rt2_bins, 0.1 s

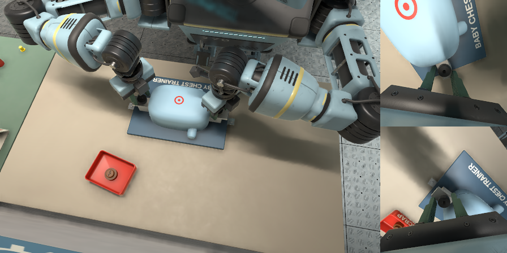R 350 -248 74, 0 0 -100, -79 61 0, 37. L 360 -5 73, 1 0 -100, -79 61 0, 36. Base. Camera 692 -25 741, -37 -8 -92, -17 99 -2

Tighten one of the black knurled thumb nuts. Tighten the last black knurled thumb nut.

0 129 128 128 128 128 168 156 127 128 128 128 128 168 166 128 128 128
